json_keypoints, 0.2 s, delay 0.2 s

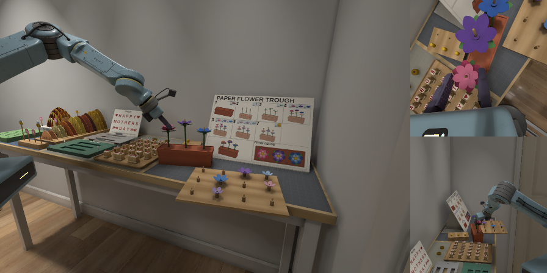R 640 141 938, 63 2 -77, 5 -100 1, 46. Camera 538 -556 1084, 33 91 -26, 94 -34 2
{"arm": {"points": [564.4, 137.9, 1030.4, 638.7, 173.8, 937.3, 641.9, 107.9, 937.7]}}

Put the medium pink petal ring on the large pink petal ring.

{"arm": {"points": [564.4, 137.8, 1030.4, 638.5, 177.5, 937.3, 642.1, 104.2, 937.8]}}
